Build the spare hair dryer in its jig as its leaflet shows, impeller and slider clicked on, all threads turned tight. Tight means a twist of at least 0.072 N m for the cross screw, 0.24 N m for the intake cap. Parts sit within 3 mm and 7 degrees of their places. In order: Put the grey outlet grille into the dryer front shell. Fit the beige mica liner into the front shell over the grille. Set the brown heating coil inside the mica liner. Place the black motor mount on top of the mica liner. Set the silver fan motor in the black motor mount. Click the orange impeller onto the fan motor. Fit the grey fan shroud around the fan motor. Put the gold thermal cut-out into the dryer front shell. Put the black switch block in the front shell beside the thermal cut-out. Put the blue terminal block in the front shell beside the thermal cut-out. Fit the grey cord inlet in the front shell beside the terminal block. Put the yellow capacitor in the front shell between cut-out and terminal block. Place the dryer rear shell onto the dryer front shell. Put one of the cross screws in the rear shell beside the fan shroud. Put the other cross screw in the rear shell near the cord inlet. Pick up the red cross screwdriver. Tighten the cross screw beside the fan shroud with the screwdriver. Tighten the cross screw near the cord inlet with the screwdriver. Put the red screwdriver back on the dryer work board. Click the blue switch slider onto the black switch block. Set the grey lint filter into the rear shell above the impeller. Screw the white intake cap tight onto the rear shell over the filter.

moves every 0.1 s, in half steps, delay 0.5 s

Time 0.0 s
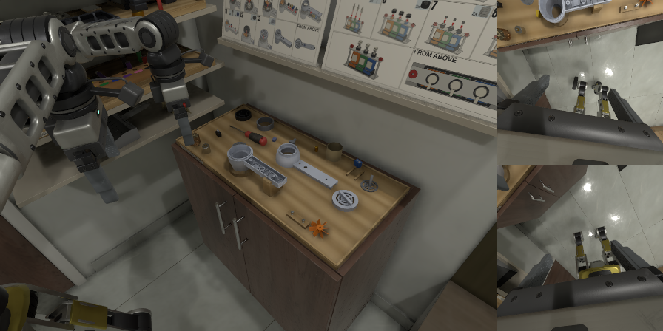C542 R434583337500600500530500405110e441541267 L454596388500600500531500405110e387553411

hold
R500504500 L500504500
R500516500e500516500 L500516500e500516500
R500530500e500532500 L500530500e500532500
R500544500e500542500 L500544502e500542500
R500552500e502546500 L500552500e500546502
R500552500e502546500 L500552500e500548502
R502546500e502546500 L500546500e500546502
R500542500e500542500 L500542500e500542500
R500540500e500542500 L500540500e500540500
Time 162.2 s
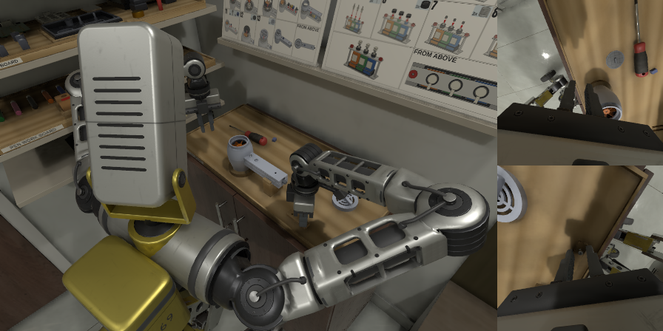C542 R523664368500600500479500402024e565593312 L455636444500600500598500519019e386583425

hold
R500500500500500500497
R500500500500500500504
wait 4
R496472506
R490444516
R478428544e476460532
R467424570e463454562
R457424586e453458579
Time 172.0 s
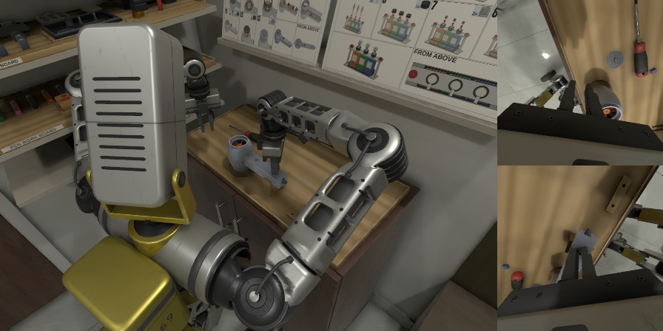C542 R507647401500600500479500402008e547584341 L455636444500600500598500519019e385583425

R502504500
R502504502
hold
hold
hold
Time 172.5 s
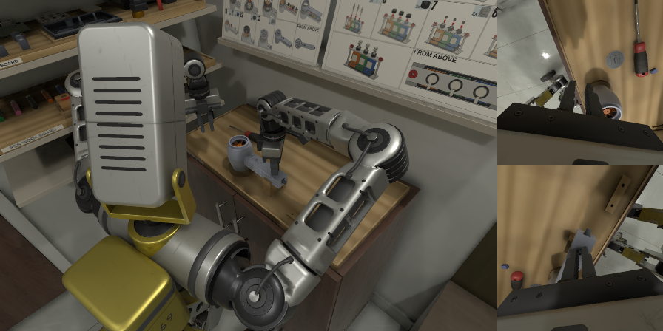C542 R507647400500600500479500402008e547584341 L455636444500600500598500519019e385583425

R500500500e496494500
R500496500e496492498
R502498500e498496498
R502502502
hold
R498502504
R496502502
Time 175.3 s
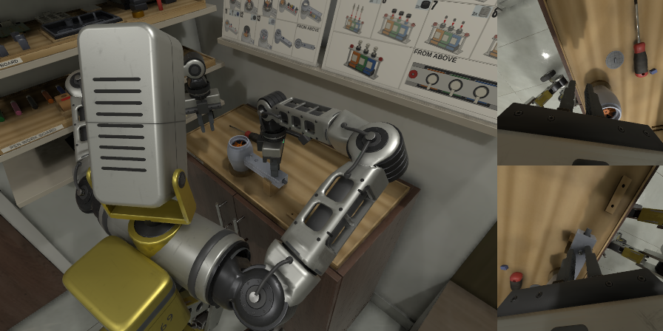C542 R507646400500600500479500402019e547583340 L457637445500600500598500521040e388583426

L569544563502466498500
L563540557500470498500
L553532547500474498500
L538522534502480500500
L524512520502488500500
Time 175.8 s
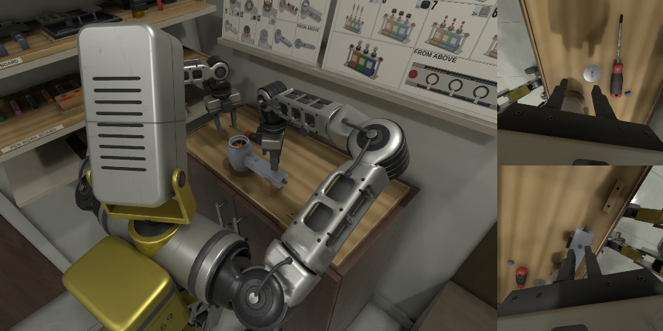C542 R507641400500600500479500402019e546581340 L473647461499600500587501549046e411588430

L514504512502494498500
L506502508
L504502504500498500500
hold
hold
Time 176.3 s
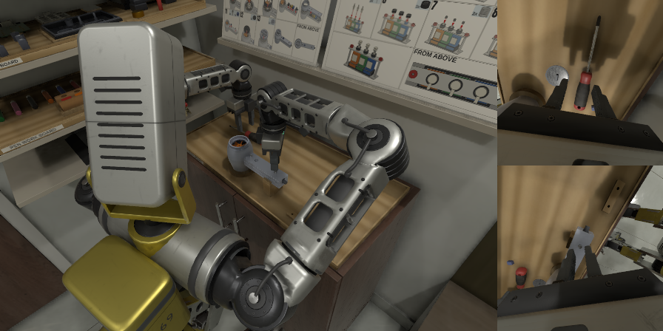C542 R507641400500600500479500402019e546581340 L486656473500600500574501568046e430598429

hold
L498526500
L498550500e496512504
L498554500
L500536498
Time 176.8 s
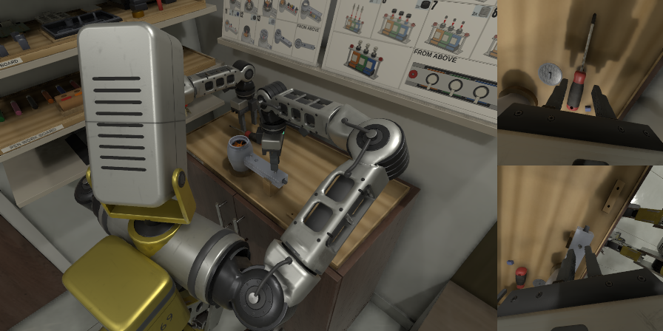C542 R507641400500600500479500402019e546581340 L488656474500600500572500569046e432599429

L498522498
L500512500
hold
hold
hold
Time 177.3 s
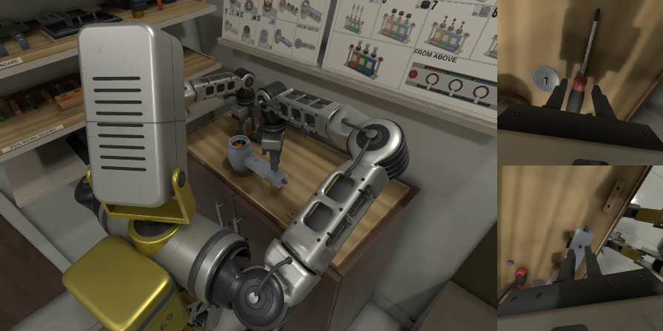C542 R507641400500600500479500402019e546582340 L487665474500600500572500569046e431602430

L500500500502500500470
hold
L498500500500500500500
hold
hold
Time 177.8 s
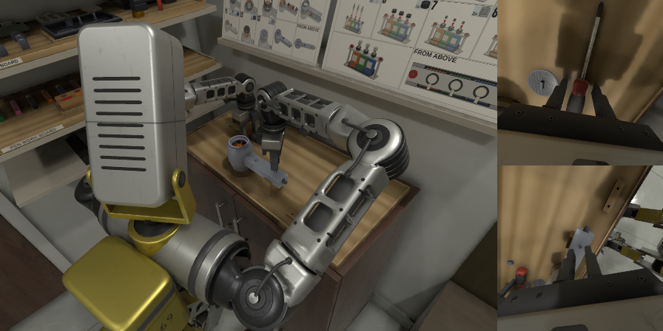C542 R507641400500600500479500402019e546581340 L487667474500600500572500569046e431603430

hold
R500482516512506514500 L502476492498502496500
R498460532526512528533 L508450482498504488500
R498442544538518538500 L518430460494506474500
R497432554544522544500 L523426438490510464500
R499424560549528545500e539518448 L525422428486510458500e418466505
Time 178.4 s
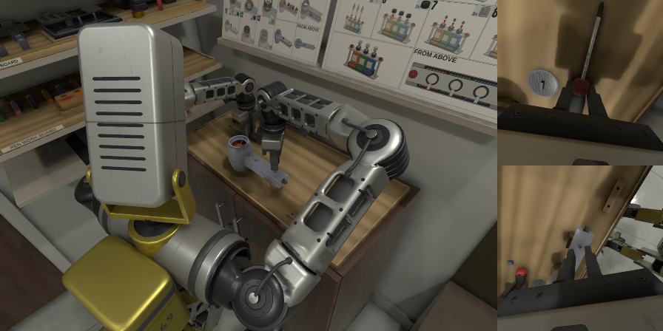C542 R507641400500600500479500402019e546581340 L487667474500600500572500569026e430603430

R503422558549532545500e533516450 L527418424484508456500e424476503
R505428552544532542500 L525418424482508456500e430486501
R505438546538528536500 L525420426482506458500
R504456532528520524500 L521432438482504466500
R502472520518514514500 L517446452486502474500
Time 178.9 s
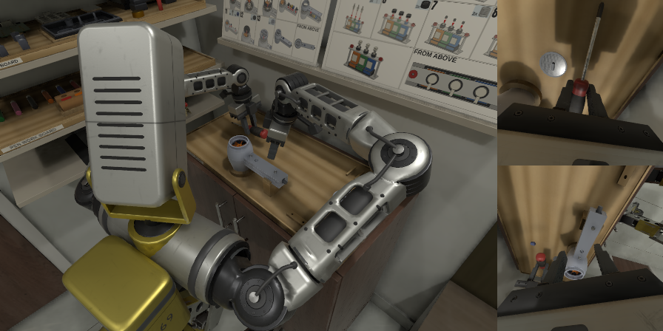C542 R506628411474591531462519410052e556585329 L491653464521598494575488565026e415594432

R502484510508508508500 L512464466490502482500
R500494506504504504500 L506476478492502488500
L504486488
L504490492498500496500
L502494494498500496500
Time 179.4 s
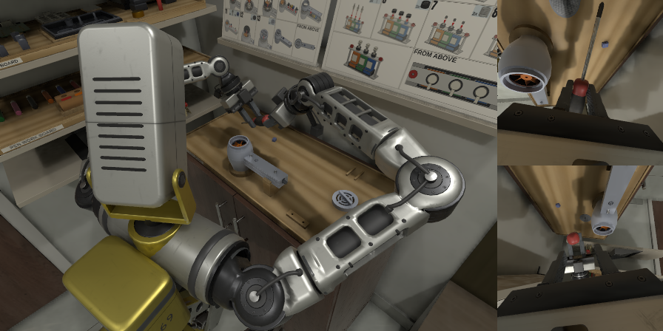C542 R508612422461564566434531431052e560588322 L497633446552583479571472565026e401592432

L500496498
R500500500
hold
hold
R492508512498500500500
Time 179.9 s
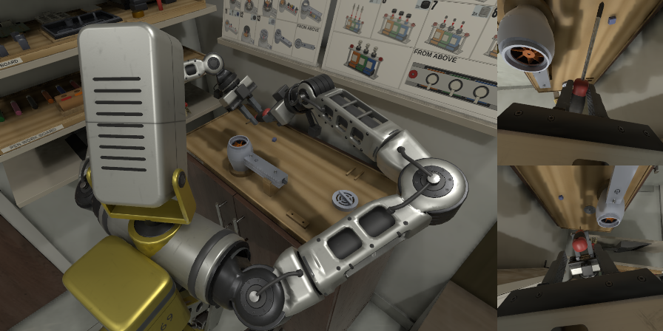C542 R508611423461561569431531434052e560588321 L499628441559577474569469566026e398593432

R484518526496498498500
R480528534
R480530536
R480532534
R480530534
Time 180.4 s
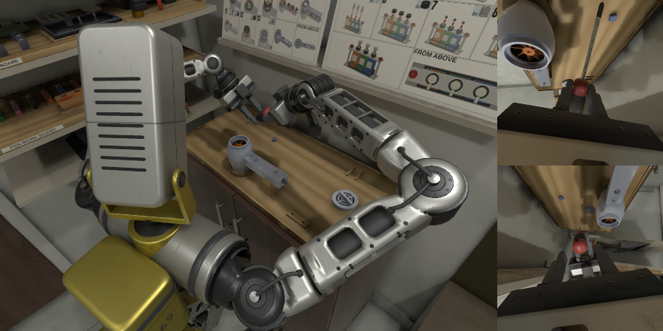C542 R507611424461561569431531434052e560588322 L499627441559576474569469566026e398593432

R484524526
R490516518
R494508510
R498504506
R498502502
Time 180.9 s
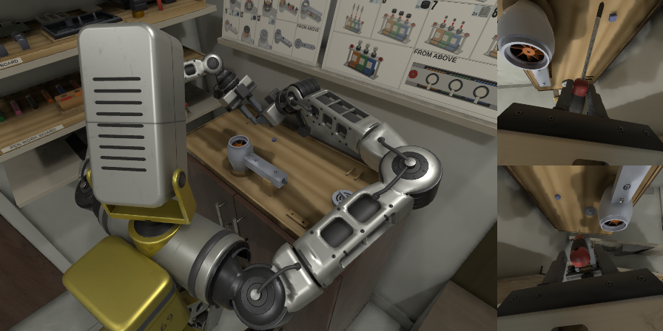C542 R502619434461563567432530433052e556590332 L499627441559576474569469566026e398593432

hold
hold
R500500500500500500466
hold
hold
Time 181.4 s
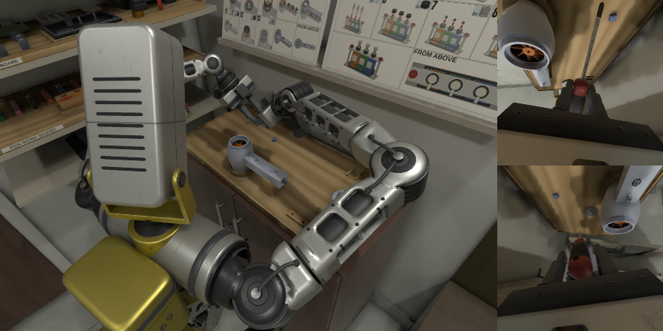C542 R500622437461563568432530433052e555591335 L499627441559576474569469566026e398593432

hold
hold
hold
L500500500500500500519
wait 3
L490488504
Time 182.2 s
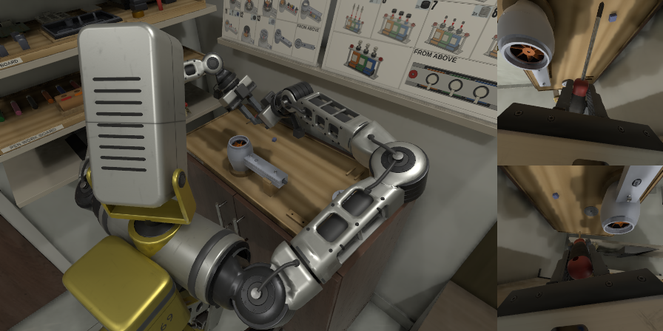C542 R500622437461563568432530433033e555591335 L499627441559576474569469566026e398593432

L474466510
L456458520502500504500
L444468529506502510500e478482490
R496488496494498496500 L432494541512502520500e482480490
R490468488486494488500 L421522553516504532500e488484490
R484446480476490478500 L409540561520502540500
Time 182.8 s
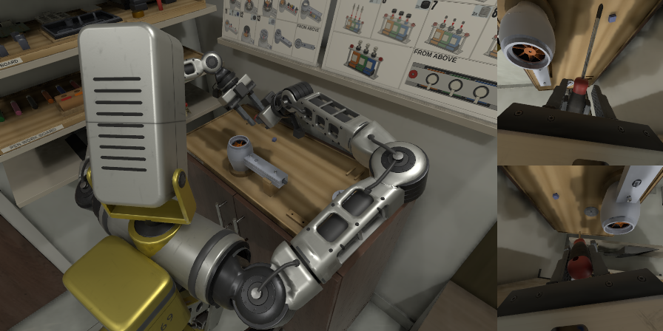C542 R500622437461563568432530433033e555591335 L497624442559576474569469566045e397592431

R480430474466486472500 L405544565522502544500
R478430472466486472500 L405544565521500546500
R482446476472490476500 L405544563519496548500e506490496
R486462478472492478500 L417538555516496542500e506488496
R484470476468492476500 L434528545514496534500
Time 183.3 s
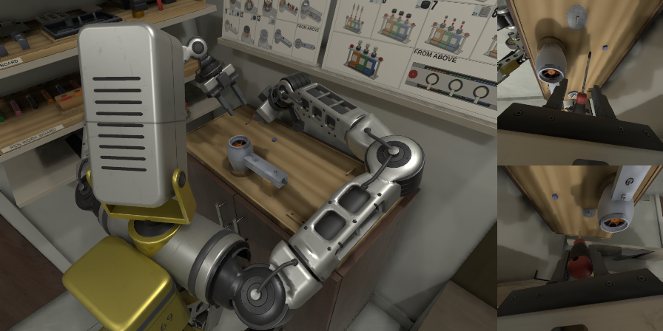C542 R498616434465572559437529427033e550586338 L477625453541590483576477561045e392588429

R478478470460494472500 L458518528510498522500
R478484464454494467500 L482508512504498510500
R480492468458496470500
R486506478472498480500
R494522488486500488500
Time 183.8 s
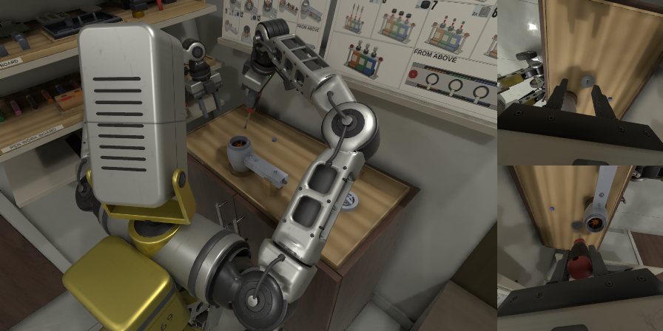C542 R494602427479593531451517415033e531574347 L454635469505600498579497561045e393586429

R500532494494500494500
R500532500
R500524500
R500516500
R500510500
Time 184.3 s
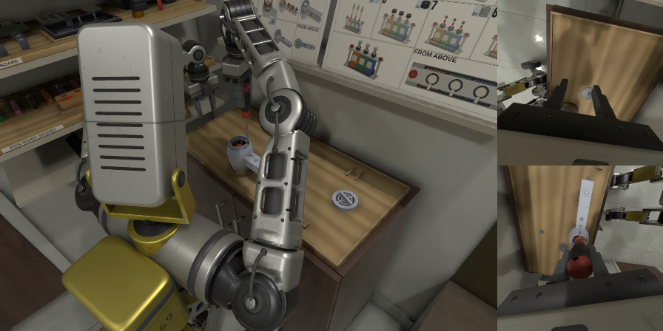C542 R489602421500600501455501411033e511573356 L452636470500600500579500562045e393586429

R500506500
hold
hold
hold
R502504500
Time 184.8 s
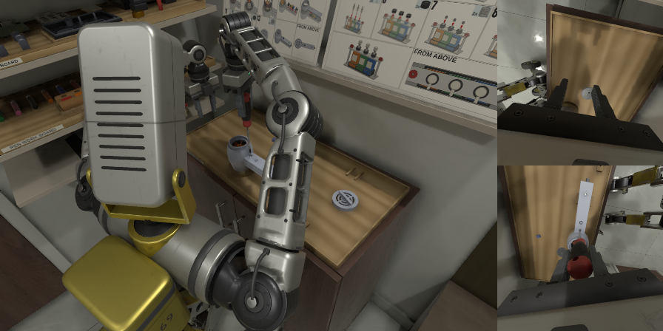C542 R489608420500600500456500410033e514575356 L452636470500600500579500562045e393586429

R502510500
R502512500
R502510500
R500512500500500500500
R500514502
hold
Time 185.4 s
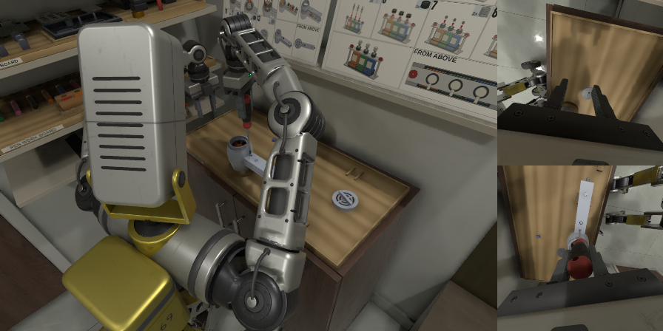C542 R489609420500600500456500410033e515575356 L452636470500600500579500562045e393586429

hold
R500514502498542500500e496494496
R498514502498586500500
R498514500498604498500
R498514500498606498500
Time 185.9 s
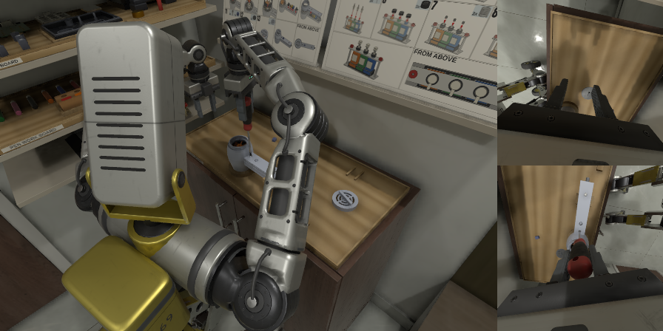C542 R489610420500600500455500411033e516575356 L452636470500600500579500562045e393586429

R500514500498606500500
R500514502498606500500
R498514502498604498500
R498514500498604498500e484486492
R498514500498606500500
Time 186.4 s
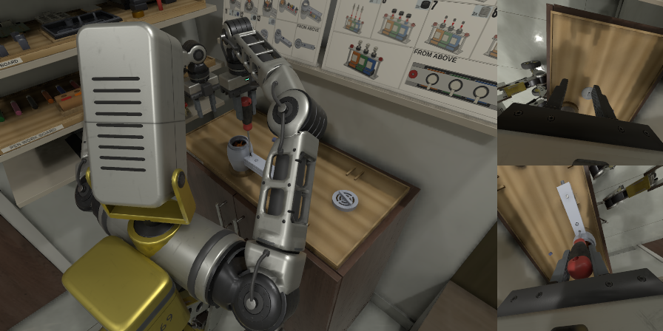C542 R489610420500600500409500460033e514572355 L452636470500600500579500562045e393587429

R500514500498606500500
R498514502496606500500
R498514502496606500500
R498514500496606500500
R498514500498606500500
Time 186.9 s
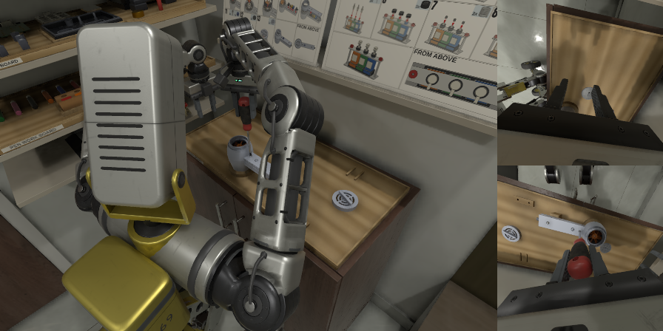C542 R489610420499600501415499552033e512569352 L452636470500600500579500562045e393587429

R498514500498604500500
R498514500496598500500e496500502
R498512500496562500500e502504504
R498512500498524500500e504504504
hold
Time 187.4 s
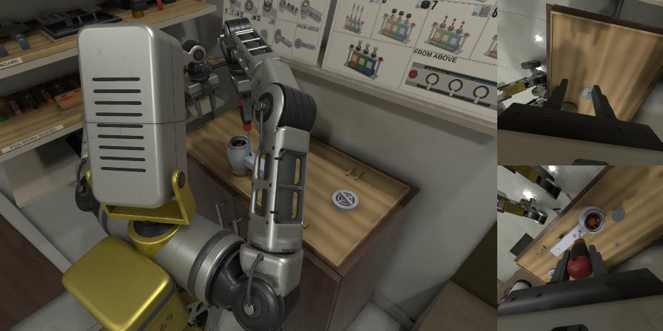C542 R489610420500600501496499600033e508567351 L452636470500600500579500562045e393587429

hold
R498504500498486500500
R498496500498470500500
R500494500498436500500
R500494498498404502500
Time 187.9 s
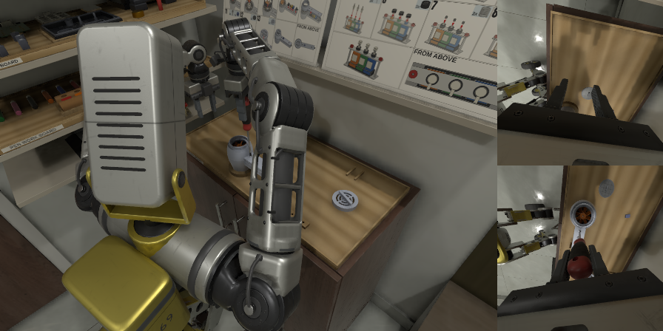C542 R489610420500600501542499591033e508566351 L452636470500600500579500562045e393587429

R500498498498390502500
R500500500500388500500
R500500500502388500500
R500500500502388500500
R500500500500388500500e508508504
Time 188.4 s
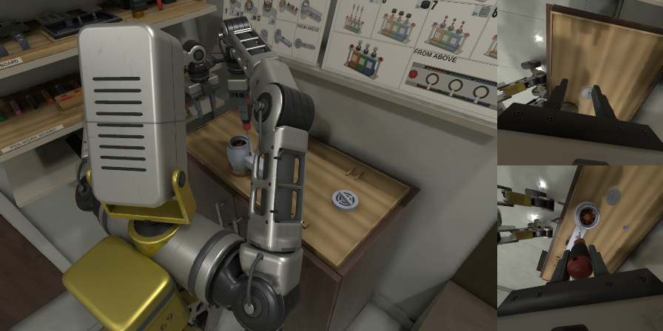C542 R489610420500600500498500600033e509568352 L452636470500600500579500562045e393587429

R500500500500388500500
R500500500500386500500
R502500500500386500500
R500500500500388500500
R500500500500388500500
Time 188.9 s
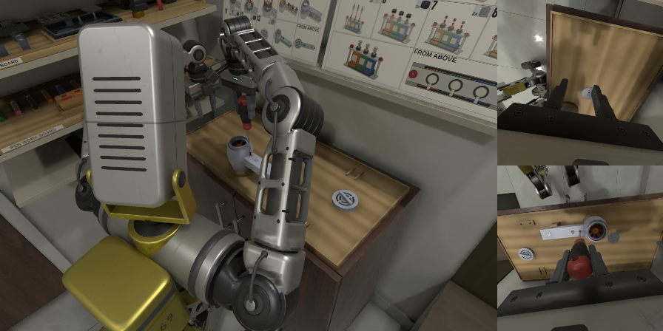C542 R489610420500600500413500549033e513571354 L452636470500600500579500562045e393586429

R500500500500386502500
R500500500500386502500
R500500500500388500500e502506504
R500500500500388500500
R500500500500388500500
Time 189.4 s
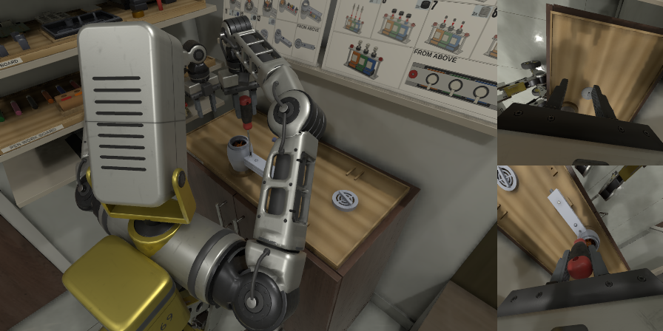C542 R489610420500600500414500449033e515574356 L452636470500600500579500562045e393586429

R500500500500386500500
R500500500500386500500
R500500500500388500500
R500500500500388500500
R498502500500394500500e500502500
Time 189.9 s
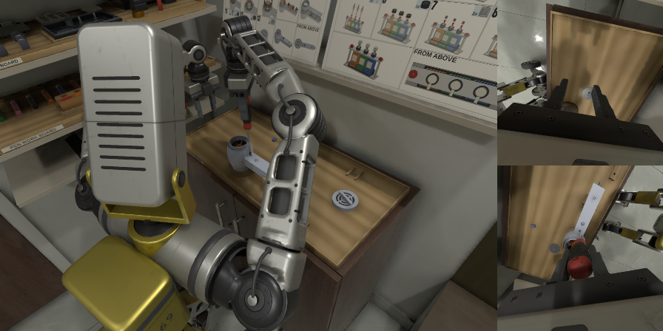C542 R489610420500600500500500400033e516577358 L452636470500600500579500562045e393586429

R498510500500432500500
R498516500e506496494
R500514500
hold
hold
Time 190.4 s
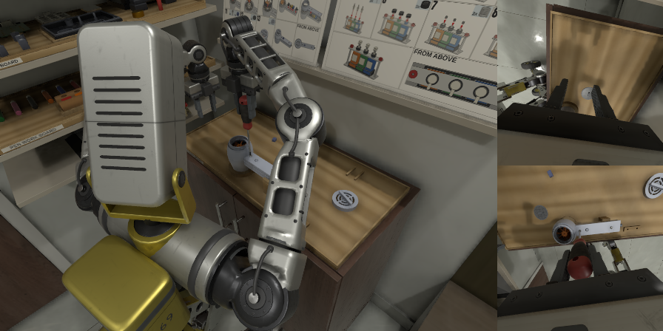C542 R489610420500600500586500449033e517580359 L452636470500600500579500562045e393586429

R498504502
R498498502
R498496500498500502500
R500496498
hold
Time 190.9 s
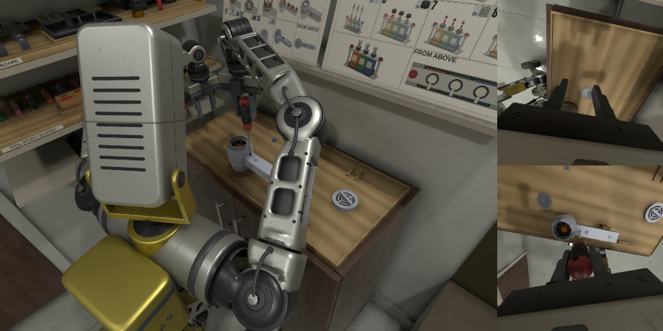C542 R489610420501600501591500458033e518578358 L452636470500600500579500562045e393586429

R502502500498500502500
R500504502
hold
R496502498
R496504498
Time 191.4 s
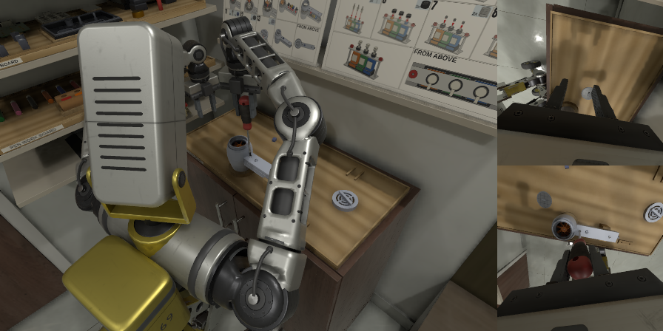C542 R489610420500600500591500459033e517578358 L452636470500600500579500562045e393586429

hold
R500502496
R500502496
hold
R500504500
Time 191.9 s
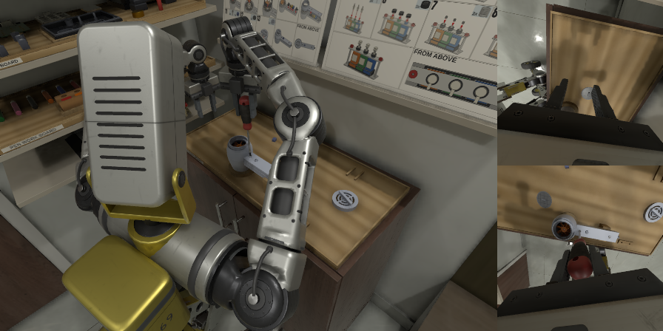C542 R489610420501600500591499459033e517579358 L452636470500600500579500562045e393586429

R500506500
R498510500
R498514500
hold
hold
